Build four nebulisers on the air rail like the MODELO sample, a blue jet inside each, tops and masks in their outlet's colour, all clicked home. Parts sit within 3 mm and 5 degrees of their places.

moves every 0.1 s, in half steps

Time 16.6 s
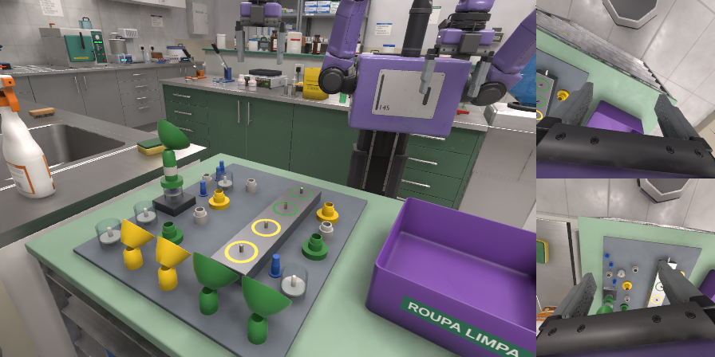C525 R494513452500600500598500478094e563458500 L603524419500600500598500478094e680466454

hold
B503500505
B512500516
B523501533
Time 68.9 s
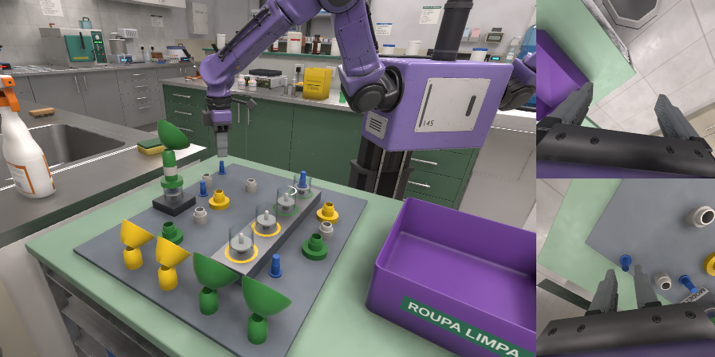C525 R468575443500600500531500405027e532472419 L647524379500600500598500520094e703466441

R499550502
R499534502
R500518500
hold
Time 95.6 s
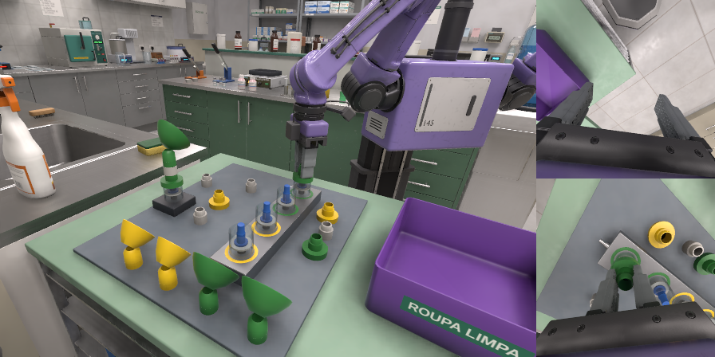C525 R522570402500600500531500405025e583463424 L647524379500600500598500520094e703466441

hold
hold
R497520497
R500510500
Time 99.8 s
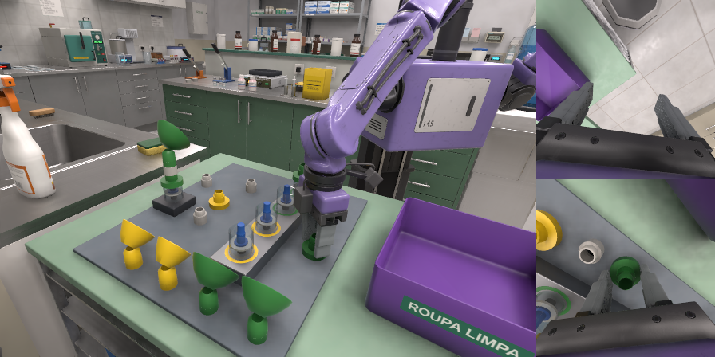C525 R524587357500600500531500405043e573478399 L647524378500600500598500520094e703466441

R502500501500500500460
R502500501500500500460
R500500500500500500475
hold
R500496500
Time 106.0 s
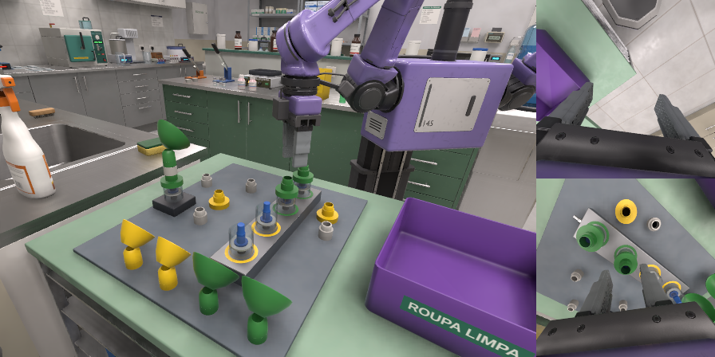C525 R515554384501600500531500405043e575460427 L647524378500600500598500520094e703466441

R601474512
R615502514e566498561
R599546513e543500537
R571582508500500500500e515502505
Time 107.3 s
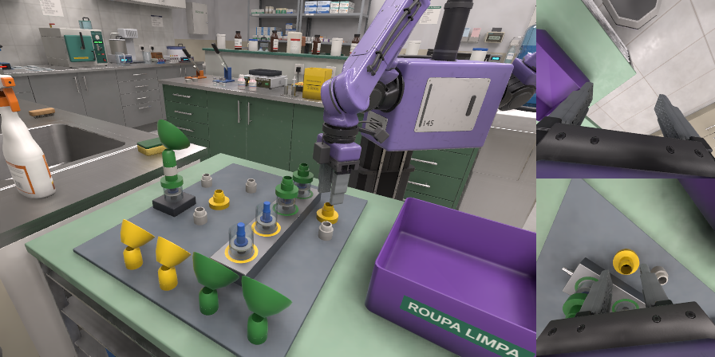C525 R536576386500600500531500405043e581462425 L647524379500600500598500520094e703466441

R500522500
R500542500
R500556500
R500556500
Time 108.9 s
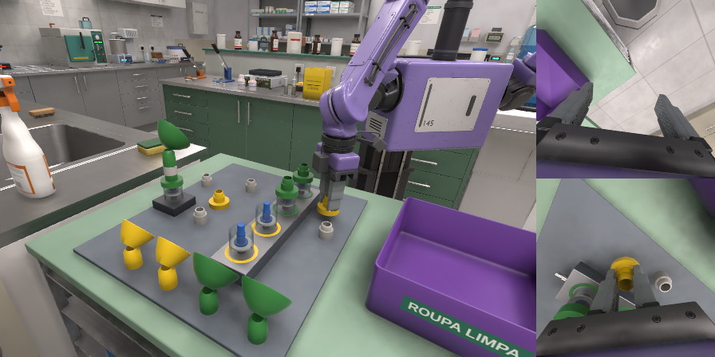C525 R536579386500600500531500405024e578463422 L647524378500600500598500520094e703466441

R495394496e549488562
R484392491e537490554
R463400478e509492530
R442414466
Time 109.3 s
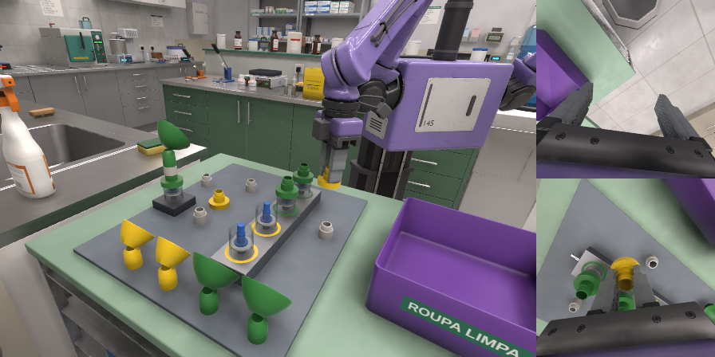C525 R533562384500600500531500405024e585461431 L647524379500600500598500520094e703466441

R417438452
R400462440
R389484434
R388498432
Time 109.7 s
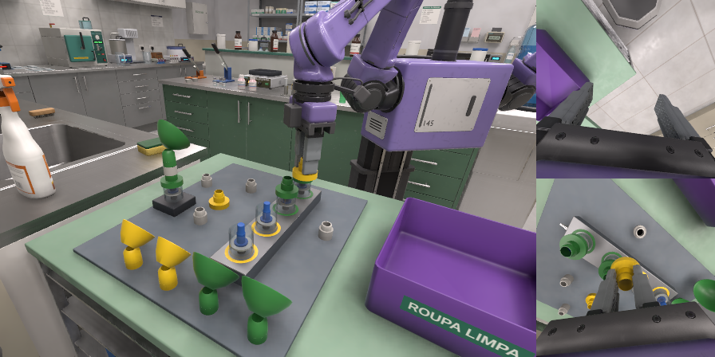C525 R517555375501600500531500405024e574461425 L647524378500600500598500520094e703466441

R392520438
R405540444
R435556462
R463558478
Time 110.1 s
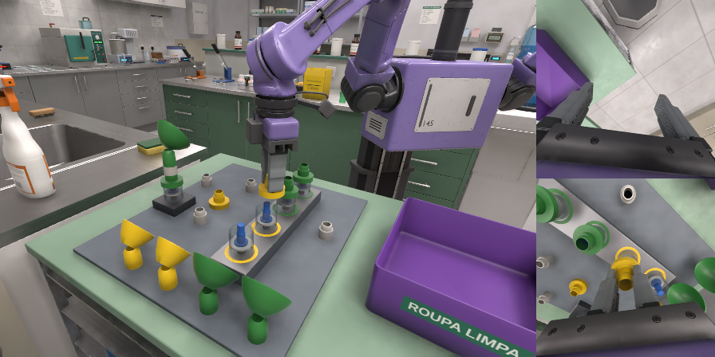C525 R502561366501600501531500405024e560466414 L647524378500600500598500520094e703466441

R486544491
hold
hold
hold
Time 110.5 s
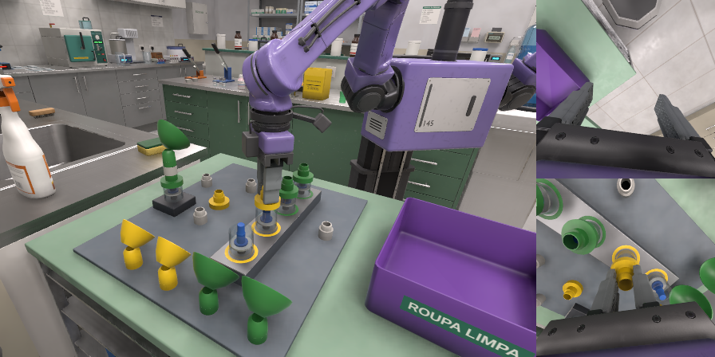C525 R501565366500600500531500405024e557468411 L647524379500600500598500520094e703466441

hold
hold
R500504500
R500508500
R500512500
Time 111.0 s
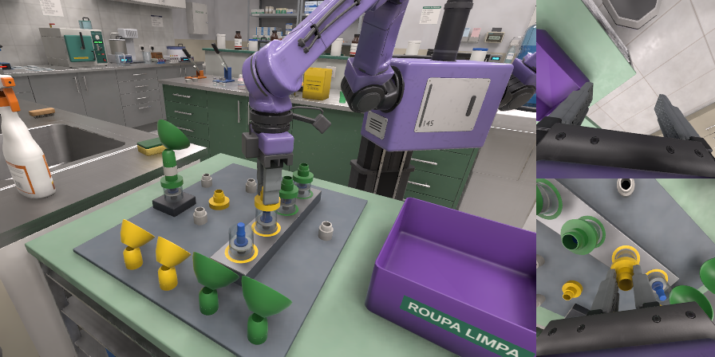C525 R501566366500600500531500405024e557468411 L647524378500600500598500520094e703466441

R500510500499500502500
R502508501496500513500e533500494
R504504501492500525500
R502502501492500525500
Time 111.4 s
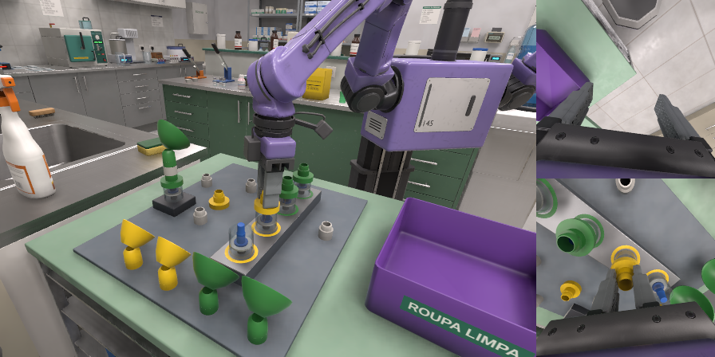C525 R501568366494600498531500405024e561468410 L647524378500600500598500520094e703466441

R498500499496500513500
R494502498501500498500
R492506498505500485500
R494510498506500481500
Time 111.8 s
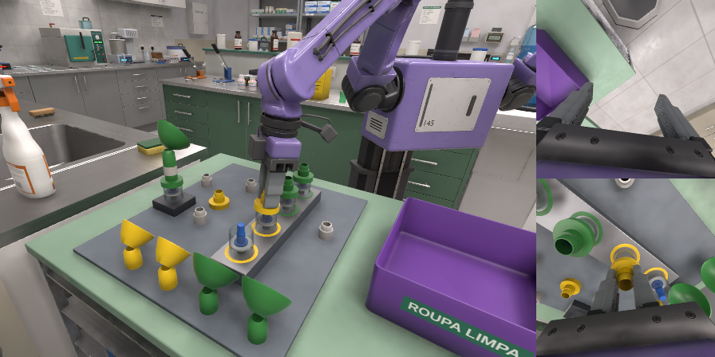C525 R501568365491600497531500405024e562469410 L647524379500600500598500520094e703466441

R498512499506500481500
R499516497
R499522497502500494500
R496530494
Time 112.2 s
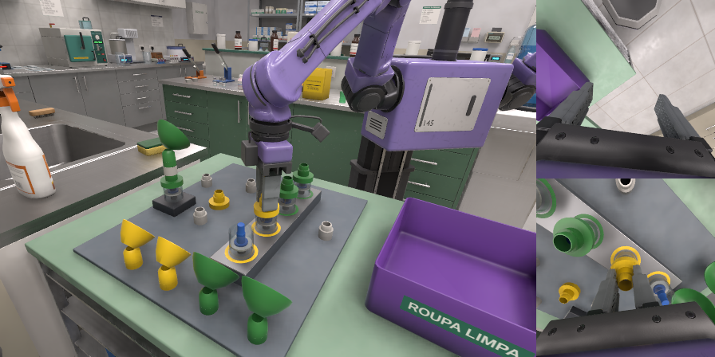C525 R501569365499600500531500405024e557470409 L647524379500600500598500520094e703466441

R494534494
R494536494
R494534494
R495524496
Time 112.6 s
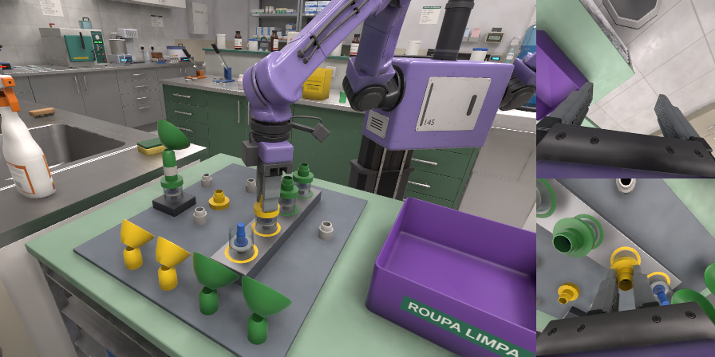C525 R501570365499600500531500405024e556470408 L648524380500600499598501520094e703466441

R499512497
R500506500
R500500500
R502498501
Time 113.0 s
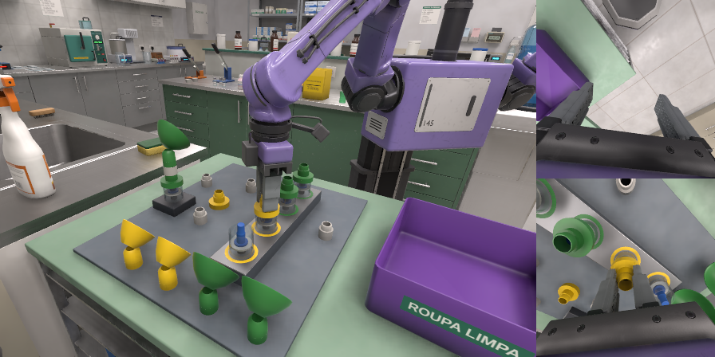C525 R501570365499600500531500405024e557470409 L647524379500600500598500520094e703466441

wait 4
R502496501
hold
hold
R501496503501500498516
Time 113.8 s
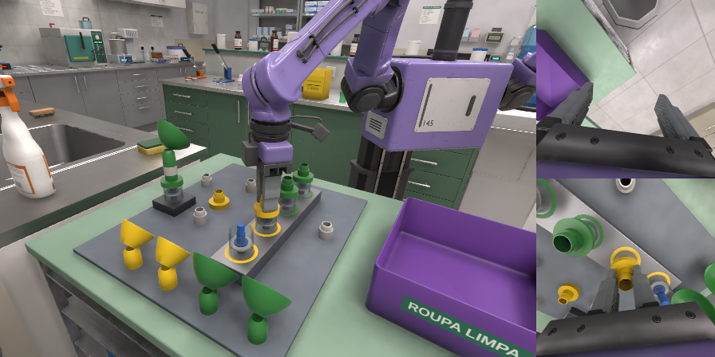C525 R501570365499600500531500405024e557469409 L647524378500600500598500520094e703466441

hold
hold
hold
R500492500
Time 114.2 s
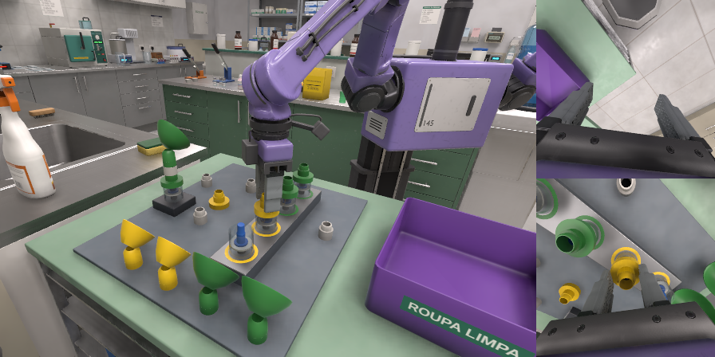C525 R501569366500600500531500405040e557469410 L647524379500600500598500520094e703466441

R500474500
R494448504
R486424517500502500500
R472420535500506500503
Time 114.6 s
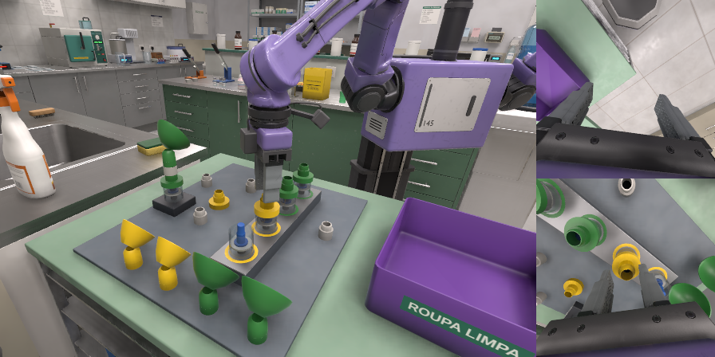C525 R500562366500600500531500405040e558467412 L647524378500600500598500520094e703466441

R452434558500508500500
R433458577500510500500e482486530
R420480590500510500500e480496510
R417496595502512501500e473502504
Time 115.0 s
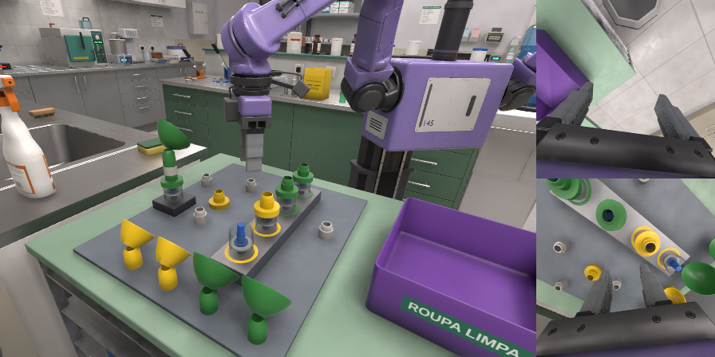C525 R491553377500600499526499403043e556464418 L647524379500600500598500520094e703466441

R417508595502512501500e468510494
R425528589502512501500e462516488
R432550579500510500500e453520483
R446576562e447524483
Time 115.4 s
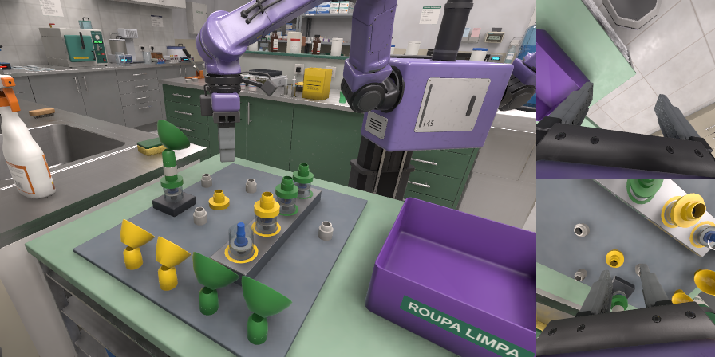C525 R478557392501600500520500402043e549466417 L647524379500600500598500520094e703466441

R463596543502504501500e445528482
R480598523e454530481
R492586510501502503500
R499558504
